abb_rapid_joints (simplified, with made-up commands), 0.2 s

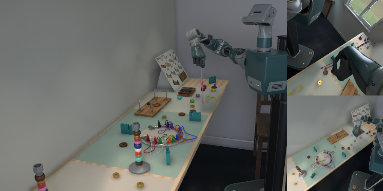R joints 54 92 -26 123 136 -89 -41, 303 -248 273, -7 0 -100, 11 99 0, 0, tips 18 40 107, 19 50 108, 7 46 62, -11 43 55, -22 42 50. Torso joints 625. Base. Camera 937 1401 699, -15 -94 -32, -98 18 -6
MoveAbsJ [54.4,91.8,-26.5,123.4,135.8,-88.5,-41.1], v10, fine, tool0;
g_MoveTo 0.0;
Set_thumb [17.9,39.6,106.7];
Set_index [19.3,50.0,108.3];
Set_middle [6.8,45.6,62.3];
Set_ring [-10.6,42.9,55.4];
Set_little [-22.0,41.9,50.5];
Set_torso [625.1];
Set_base [0.0,0.0,0.0];

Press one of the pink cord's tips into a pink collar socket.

MoveAbsJ [60.5,75.4,-28.2,124.2,124.6,-88.9,-19.2], v400, fine, tool0;
Set_thumb [20.9,60.6,91.7];
Set_index [24.3,30.5,91.3];
Set_middle [6.8,45.6,62.4];
Set_ring [-10.8,42.9,55.2];
Set_little [-22.2,41.7,50.8];
Set_torso [624.2];
